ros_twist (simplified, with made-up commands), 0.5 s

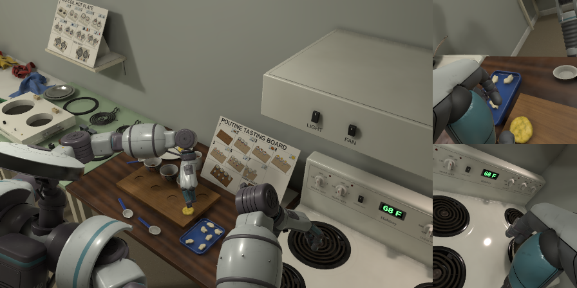R 341 -639 327, -1 0 -100, 63 -78 0, 119, tips 21 -14 152, 30 130 154, 6 130 155. L 616 -158 89, 0 -1 -100, 82 57 -1, 30, tips 24 -23 133, 25 -93 135, 9 -55 92. Camera -456 -780 1248, 74 34 -58, 41 -91 -1

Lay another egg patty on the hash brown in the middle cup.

right_twist: {linear: {x: 0.000, y: 0.000, z: 0.000}, angular: {x: 0.00, y: 0.00, z: 0.00}}
right_gripper: {position: 0.119}
right_thumb: {thumb_x: 0.000, thumb_y: 0.000, thumb_z: 0.000}
right_index: {index_x: 0.000, index_y: 0.000, index_z: 0.000}
right_middle: {middle_x: 0.000, middle_y: 0.000, middle_z: 0.000}
left_twist: {linear: {x: -0.001, y: -0.001, z: -0.022}, angular: {x: 0.00, y: 0.00, z: -0.02}}
left_gripper: {position: 0.030}
left_thumb: {thumb_x: 0.000, thumb_y: 0.000, thumb_z: 0.000}
left_index: {index_x: 0.000, index_y: 0.000, index_z: 0.000}
left_middle: {middle_x: 0.000, middle_y: 0.000, middle_z: 0.000}
